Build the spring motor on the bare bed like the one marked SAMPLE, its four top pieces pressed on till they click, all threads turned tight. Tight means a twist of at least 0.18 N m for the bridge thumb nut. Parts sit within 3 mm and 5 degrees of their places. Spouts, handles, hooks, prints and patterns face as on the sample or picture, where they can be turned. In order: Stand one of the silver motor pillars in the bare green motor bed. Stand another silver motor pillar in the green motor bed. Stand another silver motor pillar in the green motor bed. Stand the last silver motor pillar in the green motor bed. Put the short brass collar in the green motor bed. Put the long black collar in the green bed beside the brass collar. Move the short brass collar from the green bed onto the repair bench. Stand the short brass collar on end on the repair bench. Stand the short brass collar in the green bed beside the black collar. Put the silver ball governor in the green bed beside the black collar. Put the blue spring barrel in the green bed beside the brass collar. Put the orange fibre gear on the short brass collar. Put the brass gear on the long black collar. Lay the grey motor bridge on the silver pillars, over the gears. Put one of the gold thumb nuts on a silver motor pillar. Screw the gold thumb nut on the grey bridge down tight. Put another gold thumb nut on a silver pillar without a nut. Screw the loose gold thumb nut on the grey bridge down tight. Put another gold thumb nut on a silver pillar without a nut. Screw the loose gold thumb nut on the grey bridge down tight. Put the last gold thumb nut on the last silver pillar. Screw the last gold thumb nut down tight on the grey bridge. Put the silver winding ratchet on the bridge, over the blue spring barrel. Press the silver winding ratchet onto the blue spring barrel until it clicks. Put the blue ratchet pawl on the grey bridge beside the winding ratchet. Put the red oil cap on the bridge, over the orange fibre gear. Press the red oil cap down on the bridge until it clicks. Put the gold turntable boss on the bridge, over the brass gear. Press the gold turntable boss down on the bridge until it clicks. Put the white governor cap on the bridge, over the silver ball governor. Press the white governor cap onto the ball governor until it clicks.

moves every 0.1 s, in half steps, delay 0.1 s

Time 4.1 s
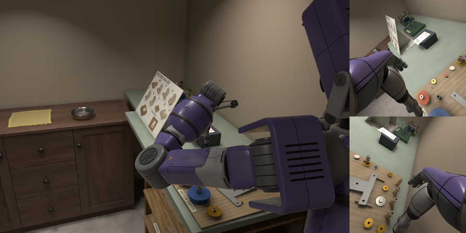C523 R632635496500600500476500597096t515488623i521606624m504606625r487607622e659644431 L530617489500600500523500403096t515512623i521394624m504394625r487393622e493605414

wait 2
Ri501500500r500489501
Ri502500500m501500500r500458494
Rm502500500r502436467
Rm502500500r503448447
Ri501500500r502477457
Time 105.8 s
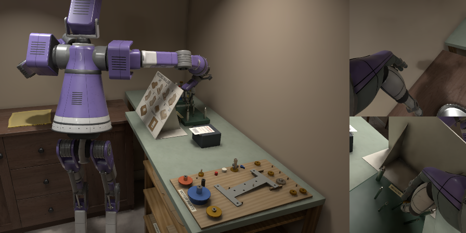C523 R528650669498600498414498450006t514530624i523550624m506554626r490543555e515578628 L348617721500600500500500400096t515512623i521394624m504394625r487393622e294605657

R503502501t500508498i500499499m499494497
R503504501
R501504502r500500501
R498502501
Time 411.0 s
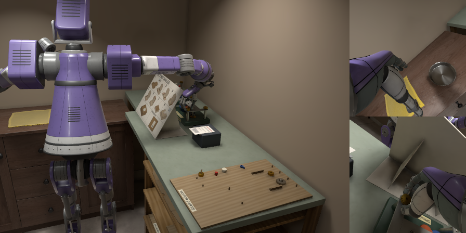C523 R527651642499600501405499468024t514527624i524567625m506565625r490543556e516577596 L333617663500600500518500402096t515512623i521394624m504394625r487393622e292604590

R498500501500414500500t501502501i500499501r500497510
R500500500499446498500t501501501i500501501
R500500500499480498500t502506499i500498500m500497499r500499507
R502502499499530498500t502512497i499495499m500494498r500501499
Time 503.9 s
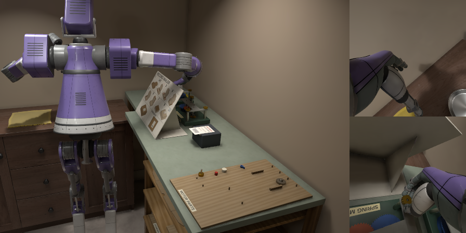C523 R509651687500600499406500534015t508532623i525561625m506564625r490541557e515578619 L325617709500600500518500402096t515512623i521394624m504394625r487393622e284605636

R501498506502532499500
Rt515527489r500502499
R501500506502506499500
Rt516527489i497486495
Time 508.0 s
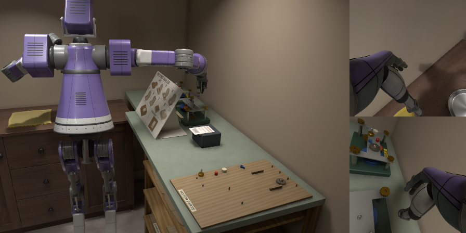C523 R549644692500600500536500593046t515516624i524578626m506577625r490540566e515571604 L325617709500600500518500402096t515512623i521394624m504394625r487393622e284605636

R507500500
hold
hold
hold
B496500497
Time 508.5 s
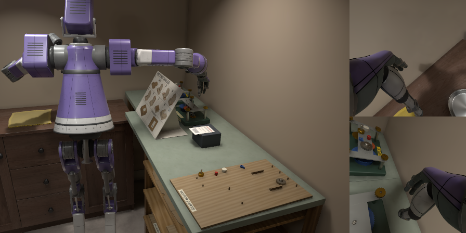C523 R550644692500600500541500591046t515516624i524578626m506577625r490540566e515571605 L325617709500600500518500402096t515512623i521394624m504394625r487393622e284605636

B484502488
B468504475
B453507464
B447508459
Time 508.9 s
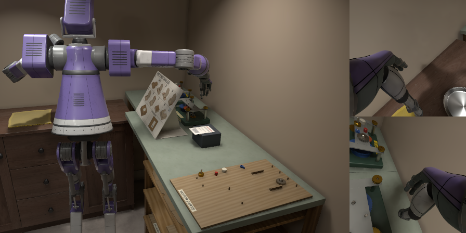C523 R553644683500600499544501590046t515516624i524578626m506577625r490540566e515571595 L329618707500600499515499401096t515512623i521394624m504394625r487393622e286605634

B447507459
B457506466
B472504478
B488501490
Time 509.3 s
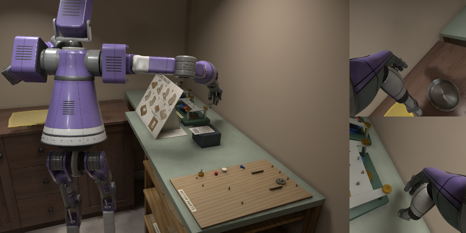C523 R563643641500600500554500584046t515516624i524578626m506577625r490540566e515571560 L342617690500600500504500400096t515512623i521394624m504394625r487393622e291605624

B493496493
B486490486
B472483474
B460478465
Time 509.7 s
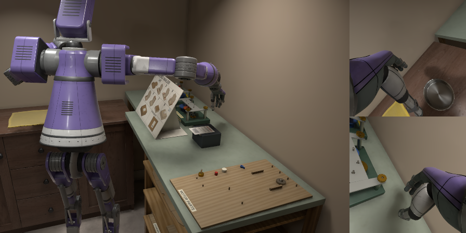C523 R567644629500600499557500582046t515516624i524578626m506577625r490540566e516571551 L349618688500600499500499400096t515512623i521394624m504394625r487393622e295605622

B449473457
B444471451
B441470448
B439469446
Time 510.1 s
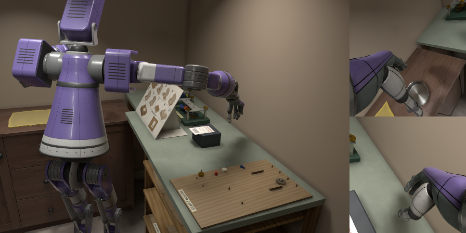C523 R585644585500600500567500574046t515516624i524578626m506577625r490540566e524571518 L376617670500600500487500401096t515512623i521394624m504394625r487393622e312605614

B441469448
B444471451
B450474456
B459478464
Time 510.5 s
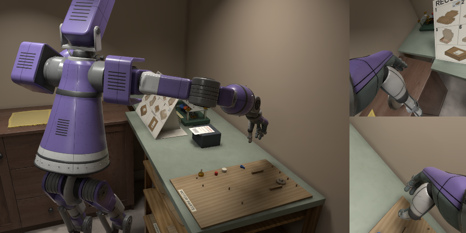C523 R598644532500600500577500564046t515516624i524578626m506577625r490540566e528571474 L404617647500600500473500404096t515512623i521394624m504394625r487393622e333605601

B469483472
B480489482
B492496492
hold
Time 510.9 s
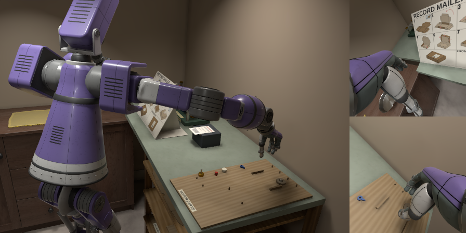C523 R602644505500600500581500558046t515516624i524578626m506577625r490540566e527571449 L416617633500600500466500406096t515512623i521394624m504394625r487393622e343605592

hold
hold
hold
hold
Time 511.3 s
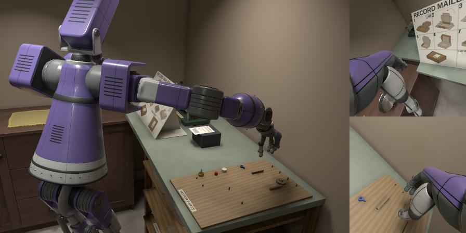C523 R601643507500600500581500558046t515516624i524578626m506577625r490540566e527571449 L415617635500600500466500406096t515512623i521394624m504394625r487393622e343605592

hold
hold
hold
hold
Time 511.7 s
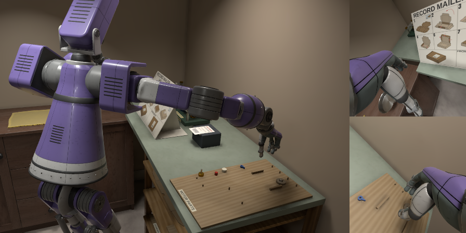C523 R601644507500600500581500558046t515516624i524578626m506577625r490540566e527571449 L415617635500600500466500406096t515512623i521394624m504394625r487393622e343605592

R510508496500510500500
R519518493500522500500
R530530488500538500500
R542540484502552499500
